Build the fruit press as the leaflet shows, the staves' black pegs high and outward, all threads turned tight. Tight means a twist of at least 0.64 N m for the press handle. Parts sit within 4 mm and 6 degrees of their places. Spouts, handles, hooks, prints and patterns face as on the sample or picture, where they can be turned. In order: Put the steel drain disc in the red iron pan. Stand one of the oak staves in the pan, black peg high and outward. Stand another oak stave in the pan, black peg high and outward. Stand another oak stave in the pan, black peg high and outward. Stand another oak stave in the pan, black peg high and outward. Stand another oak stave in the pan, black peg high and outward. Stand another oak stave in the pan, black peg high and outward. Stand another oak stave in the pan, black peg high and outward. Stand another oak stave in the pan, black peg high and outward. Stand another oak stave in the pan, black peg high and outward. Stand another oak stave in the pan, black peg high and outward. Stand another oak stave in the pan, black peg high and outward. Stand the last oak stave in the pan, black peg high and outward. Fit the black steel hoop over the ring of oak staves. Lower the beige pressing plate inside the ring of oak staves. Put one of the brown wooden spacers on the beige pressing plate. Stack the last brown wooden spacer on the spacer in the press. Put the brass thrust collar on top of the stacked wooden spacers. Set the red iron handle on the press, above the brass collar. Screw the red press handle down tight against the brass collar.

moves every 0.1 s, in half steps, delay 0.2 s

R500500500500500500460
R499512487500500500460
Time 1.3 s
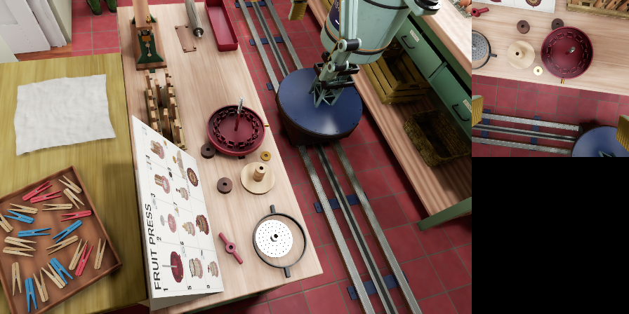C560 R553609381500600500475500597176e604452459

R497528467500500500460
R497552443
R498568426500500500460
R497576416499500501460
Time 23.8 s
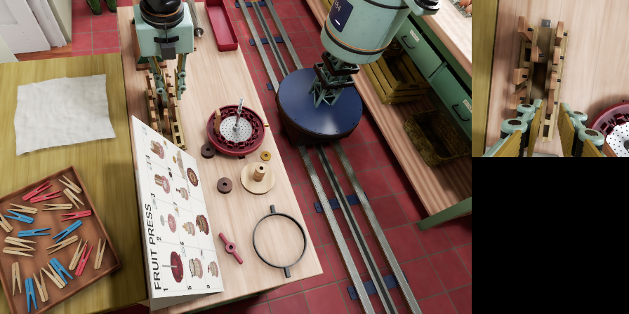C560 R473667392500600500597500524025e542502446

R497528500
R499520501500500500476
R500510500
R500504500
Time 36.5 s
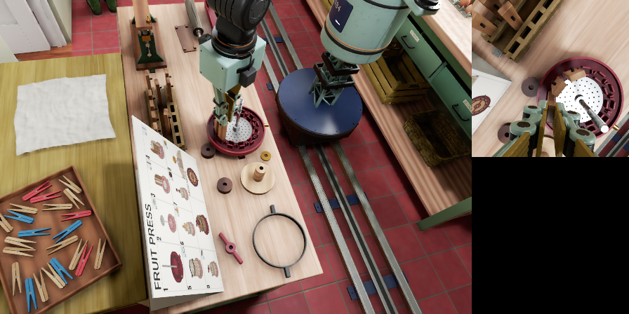C560 R511664372500600500572500570009e564493433

R501512501
R500514500
R500512500
R500510500
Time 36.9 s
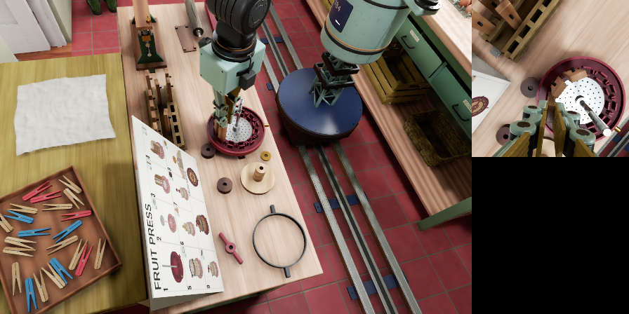C560 R511666372500600500572500570009e563494432

R500508500
hold
R500502500
hold
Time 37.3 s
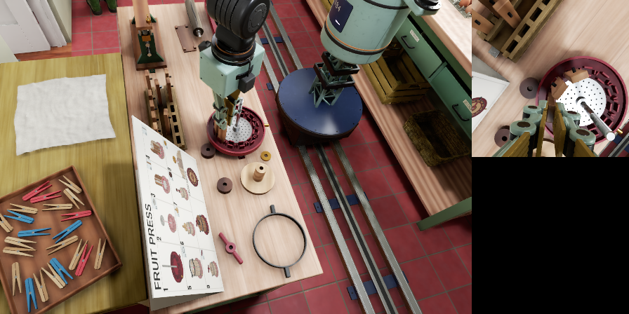C560 R511668372500600500572500570009e563496431

hold
R500500500500500500515
hold
hold
hold
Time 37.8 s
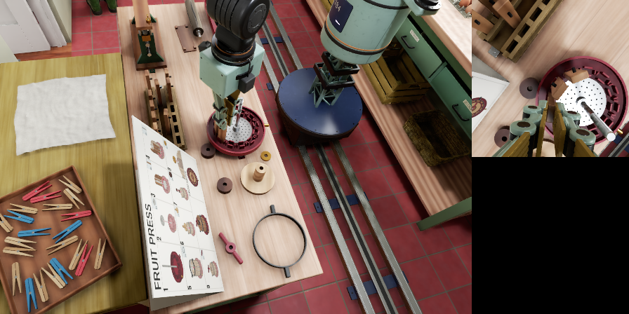C560 R511668372500600500572500570009e563496431

hold
hold
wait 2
R500474500500504500500
R493450501500510500500
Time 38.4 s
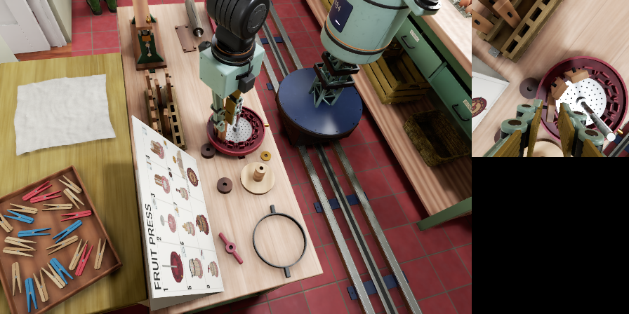C560 R511668372500600500572500570025e563496431

R467444508500518500500
R437468514501526499500
R417488519501532499500
R413498520500534500500
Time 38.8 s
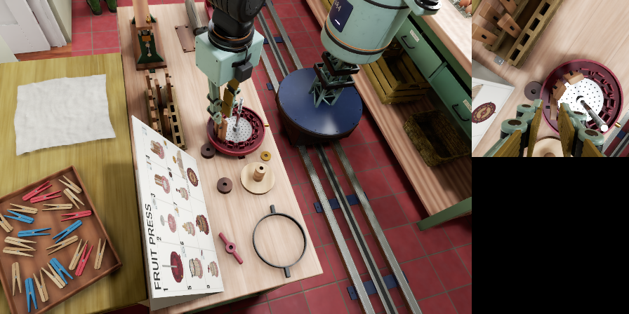C560 R506659373500600500578500563025e564492434

R413504520499534501500
R411508521499532501500
R411506521500532503500
R414506518500532503500
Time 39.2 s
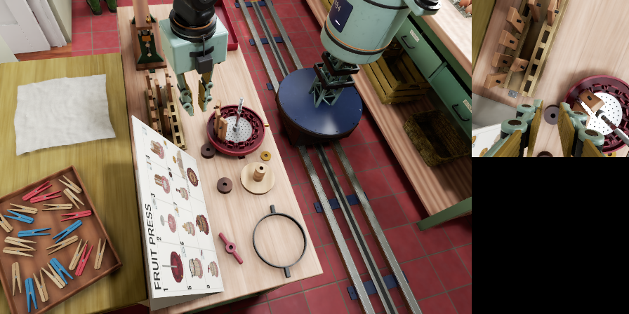C560 R489659377501600500591499542025e554497438

R426514516500532503500
R441522513500530503500
R467526508500526503500
R487522504500518503500
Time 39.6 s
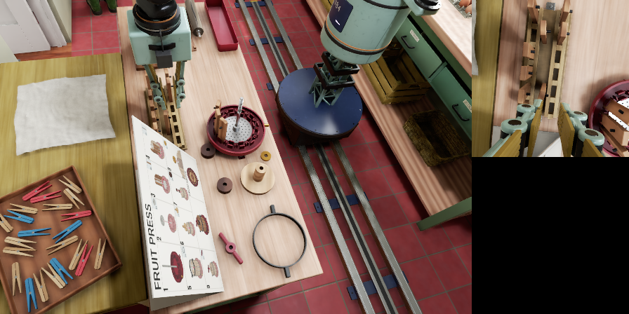C560 R472661381502600500598498520025e544505441

R497512500498510504500
R499506499500504503500
R501500499500502503500
hold
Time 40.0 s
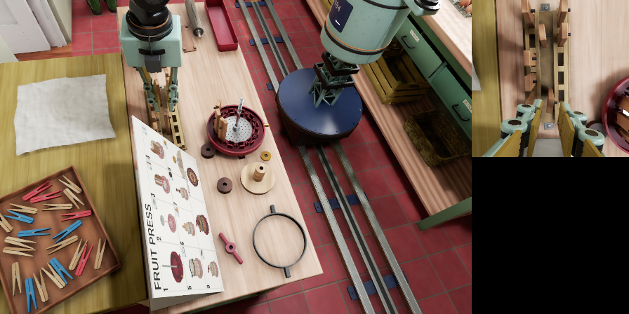C560 R469665382501600500600499508025e541509441

hold
hold
R500514500500500500492
R500526500
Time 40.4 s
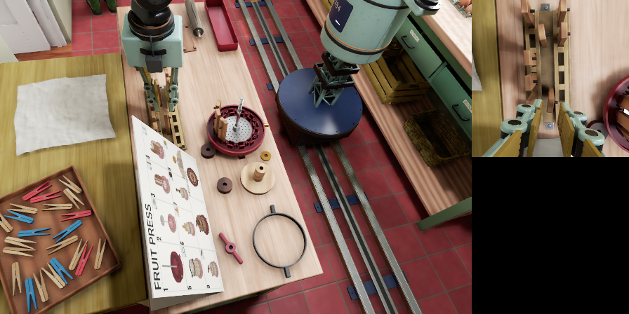C560 R469665381500600500600500508025e542509441

R500534500
R501528501
R500522500
R500518500500500500484
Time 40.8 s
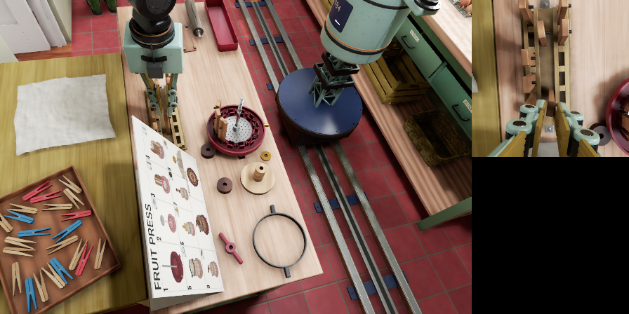C560 R469670381500600500600500508017e540511440

R500512500
hold
R500506500
hold
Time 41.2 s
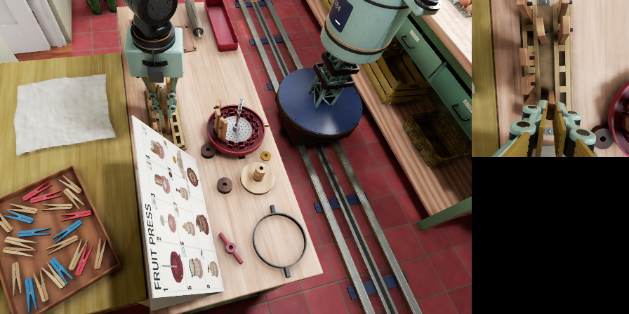C560 R469672381500600500600500508009e539513440

hold
R500480500
R501456501500496500500
R509440510500482500500
R517450519501464499500
R528466531501444499500
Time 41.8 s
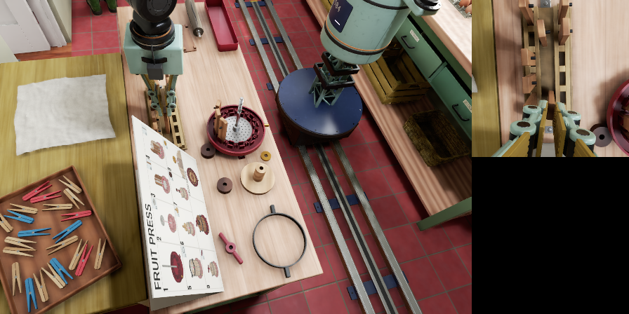C560 R469668382500600500600500509009e541510441

R538478539501430499500
R543488542501426499500
R546492539501426499500
R551492535503424497500
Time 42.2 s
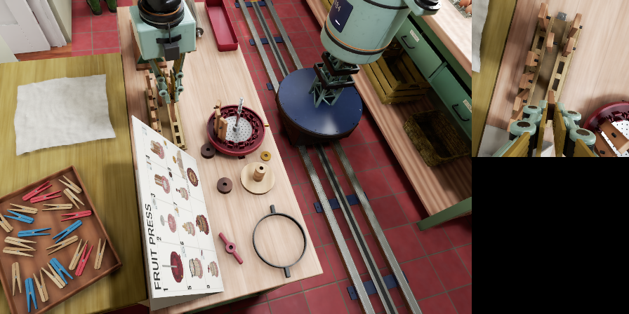C560 R474661387499600499589501545009e545500445

R554490530503424497500
R556490523503424497500
R559492517503424497500
R560492510503424497500
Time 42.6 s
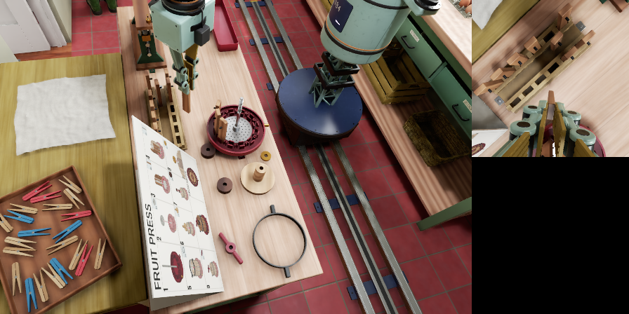C560 R485659395499600499553501585009e551491449

R561492504501424499500
R559490500501424499500
R560494494501426499500
R557502492503426497500
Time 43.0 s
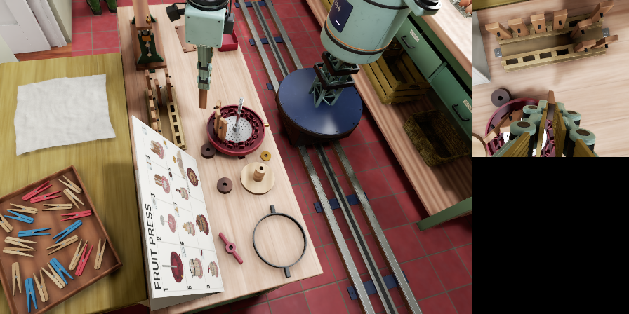C560 R497657397499600500500500600009e557484449

R553514493503426497500
R534520493500440497500
R516516497499456499500
R501512499499474499500
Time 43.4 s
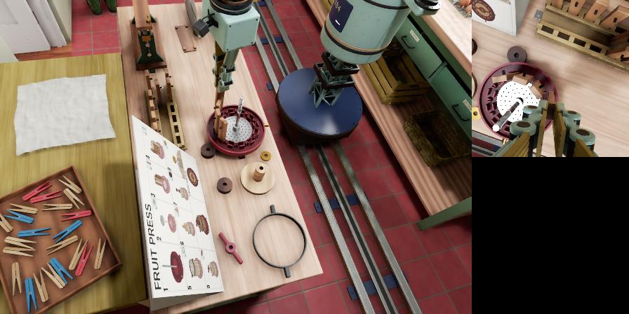C560 R509658396499600501448499585009e563481447

R500506500500488497500
hold
R500502500500500500500
hold
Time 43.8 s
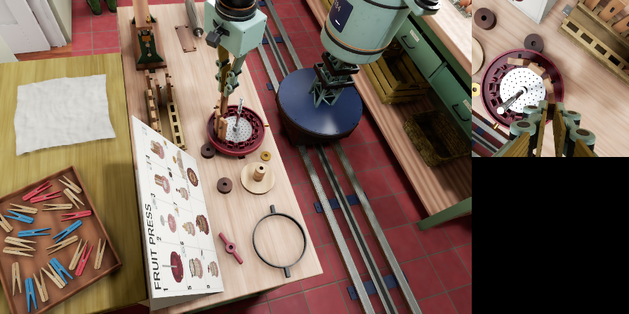C560 R511660396500600500430500572009e563482446

R500500500
hold
R499502501
R499506501
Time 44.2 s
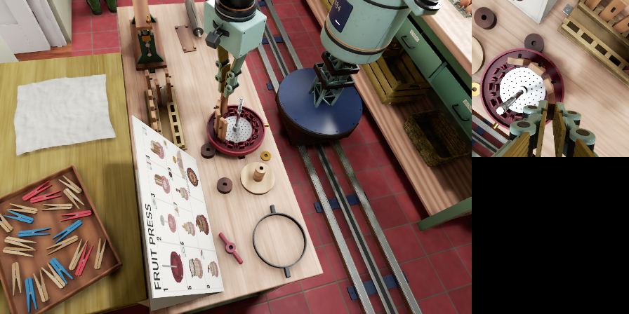C560 R511660396500600500430500572009e563482446

R500510500
R500510500
R500512500
R500512500
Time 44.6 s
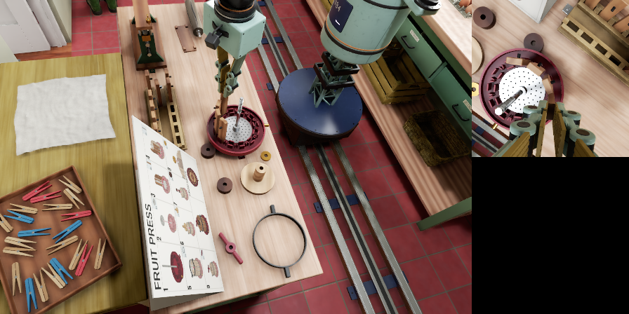C560 R511661396500600500430500572009e562483446

R500510500
R500510500
R500510500
R500512500
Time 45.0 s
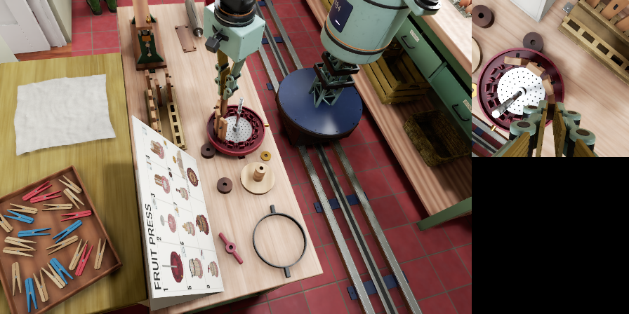C560 R511664396500600500430500572009e562485445

hold
hold
hold
hold
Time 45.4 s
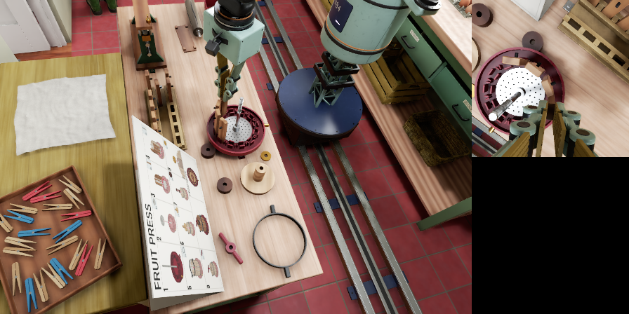C560 R511666396500600500430500572009e561486444

R500500500500500500515
hold
hold
hold
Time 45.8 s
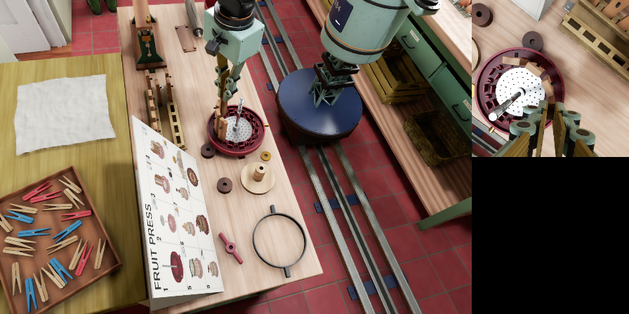C560 R511666396500600500430500572009e561486444

hold
hold
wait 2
R499474499500494500500
R493450495500488500500
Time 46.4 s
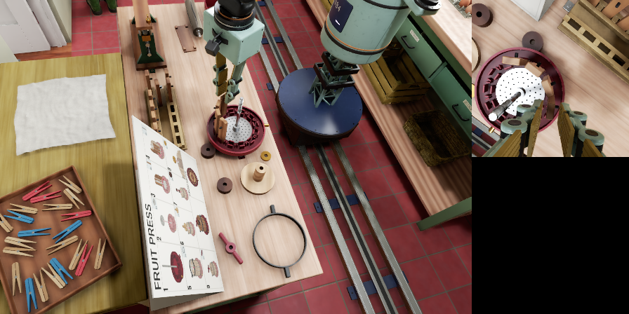C560 R511666396500600500430500572025e561486444

R468448483500476500500
R441470470500466500500
R421494461501460499500
R417502456500460500500
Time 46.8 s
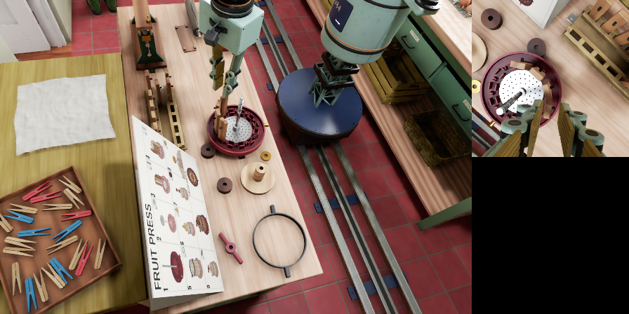C560 R507657393499600500422500562025e563482446

R415508453500458500500
R416510455499458501500
R416510455497458503500
R416510455497460503500
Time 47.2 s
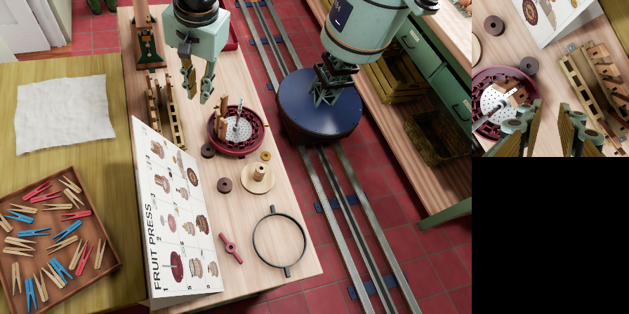C560 R490657384502600501407501537025e555492443

R416510455498460504500
R419512458498458504500
R431520463497458506500
R448528472496460504500
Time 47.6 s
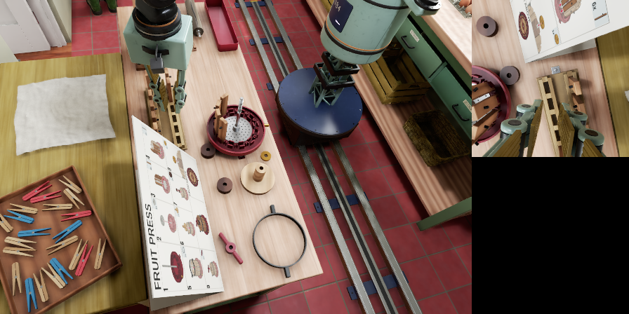C560 R472659375502600501400502508025e546506439

R470528482497468503500
R485524492497476503500
R496514498498486504500
R500504500498494504500
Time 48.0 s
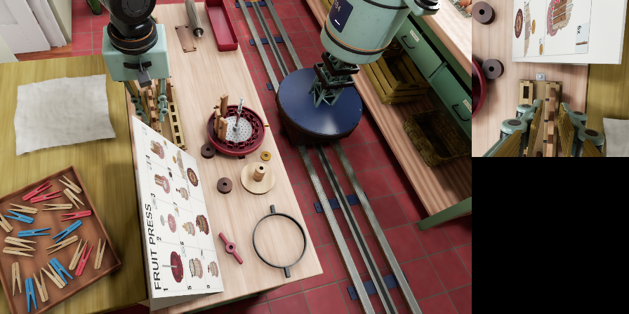C560 R463664370502600501402502481025e539518436

R501502499
hold
hold
hold
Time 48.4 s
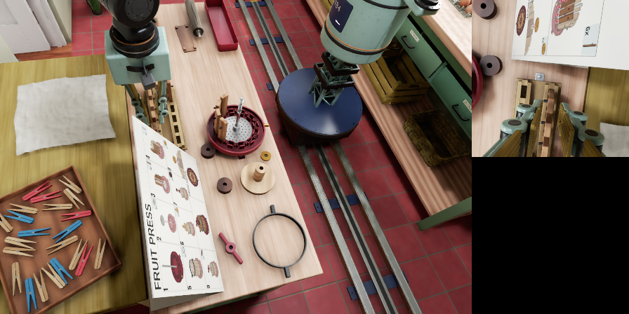C560 R463665370500600500403500477025e539519435

R500516500
R500532500
R500542500
R500538500
R500528500
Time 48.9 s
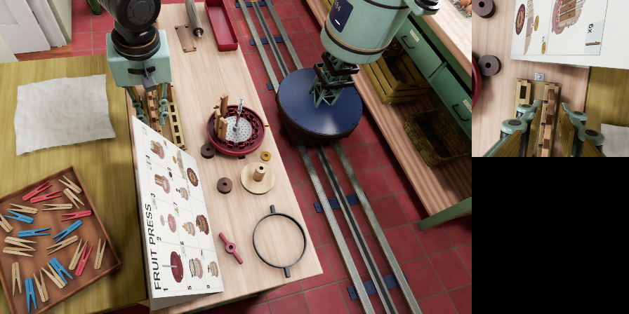C560 R463668370500600500403500477025e539520435

R499520501500500500475
R500508500
R500506500
hold
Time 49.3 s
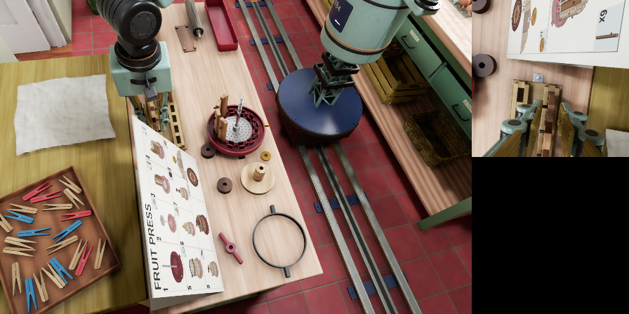C560 R463674370500600501403500477024e537524434

R500502500
hold
hold
hold
hold
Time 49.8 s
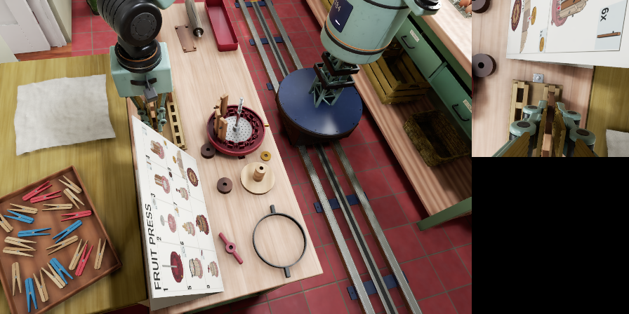C560 R463675370500600500403500477009e537524434

R500474500
R503446500500506500500
R524418500500528500500
R550416498500552500500
R577422498501564499500
R588428496501566499500
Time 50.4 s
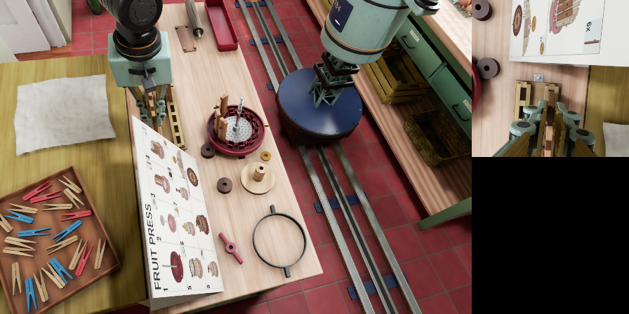C560 R464665370500600500401500485009e540517435

R592436498502566496500
R594436496502566496500
R595436498502566496500
R595438498502564496500
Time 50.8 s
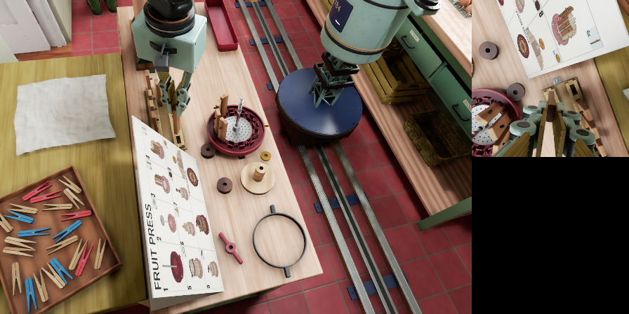C560 R481650369498600499405498532009e553499438

R598446498502566496500
R601462495502566496500
R594504496503566494500
R578548497502566493500
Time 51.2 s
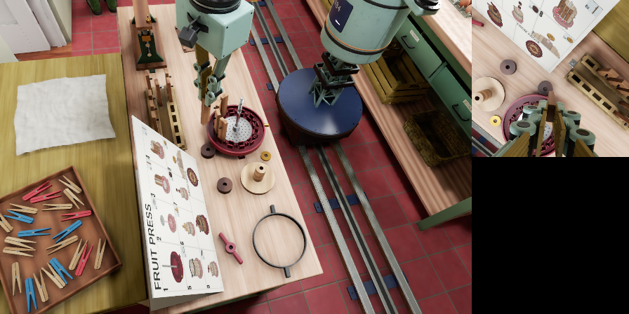C560 R501638369498600499431499572009e568483440

R547590498500566494500
R521604500500566497500
R503594500499566499500
R500572500497562500500
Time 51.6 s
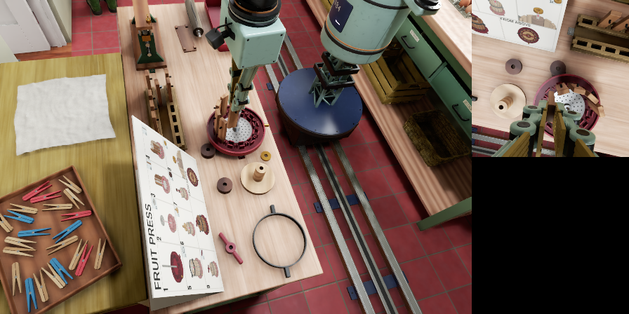C560 R517645368499600500472499596009e574482437

R501546501499552501500
R501528501499538501500
R500512500500522500500
R500504500500510500500
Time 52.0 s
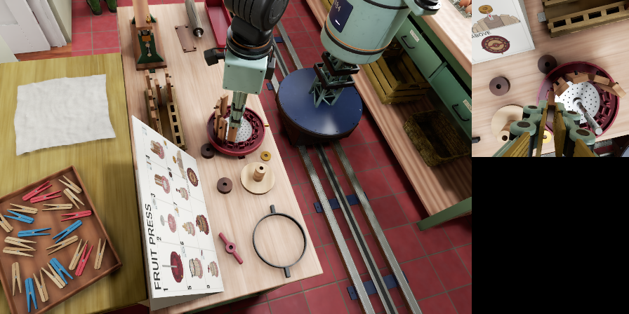C560 R518661368500600500516500599009e569491431

hold
hold
R500500500
hold
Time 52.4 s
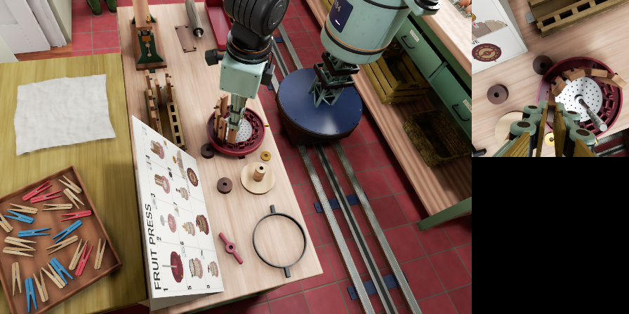C560 R518663368500600500527500596009e569491430

hold
R500502500
R501506499
R501510499
R500510500
R500510500
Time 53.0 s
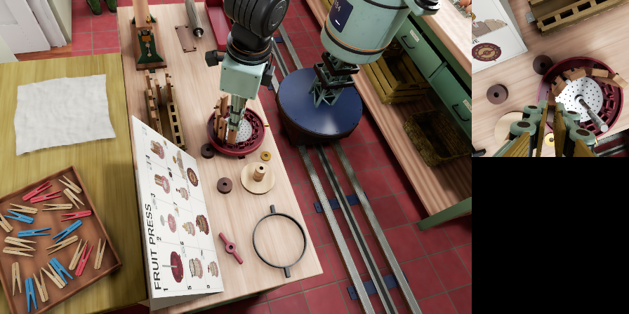C560 R518663368500600500527500596009e568492430

R500510500
R500512500
R500512500
R500512500
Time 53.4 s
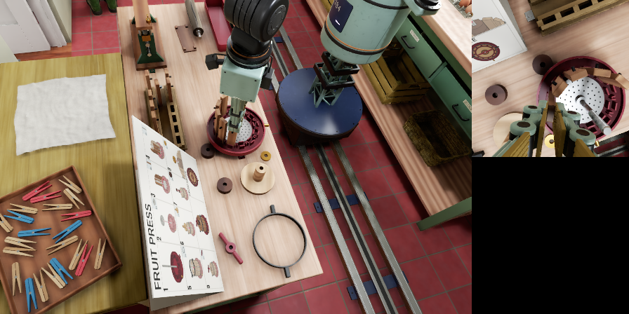C560 R518666368500600500527500596009e568493429

R500510500
R500508500
hold
hold
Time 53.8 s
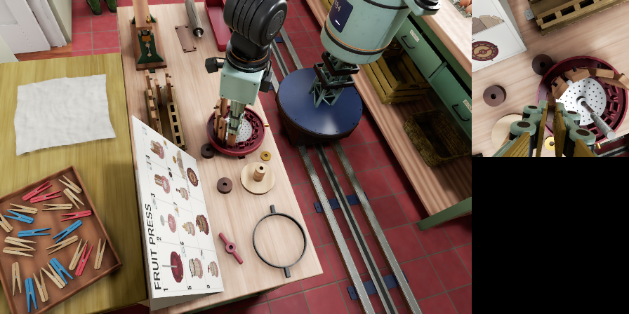C560 R518668368500600500527500596009e567495429

R500500500500500500515
hold
hold
hold
hold
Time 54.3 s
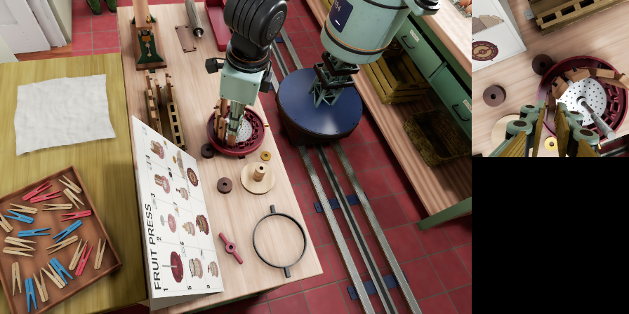C560 R518668368500600500527500596022e567495428

hold
hold
R499474501500506500500
R491448502500512500500
R461446508500524500500
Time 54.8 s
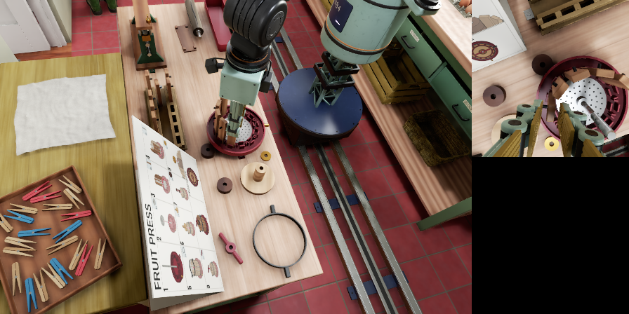C560 R518668368500600500527500596025e567495428

R429466511500536500500
R407490517501542499500
R401498519500542500500
R399504519500542500500
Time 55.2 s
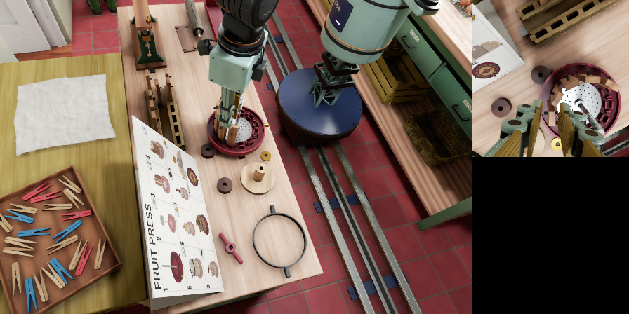C560 R511659369500600500542500591025e566491433

R399506519499542501500
R400504518500542503500
R400506518500542503500
R400506518500542503500
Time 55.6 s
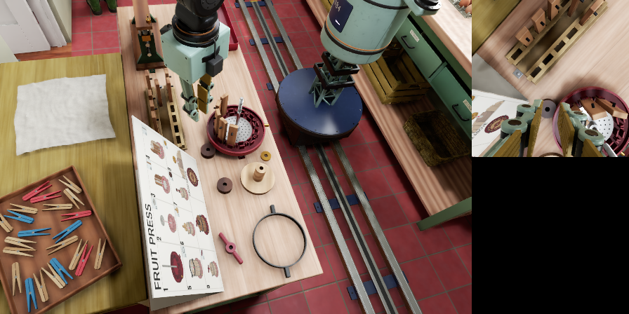C560 R490659373501600500568499574025e554499437

R403506518498542504500
R419514514498542504500
R438522513500540506500
R467526505501532504500
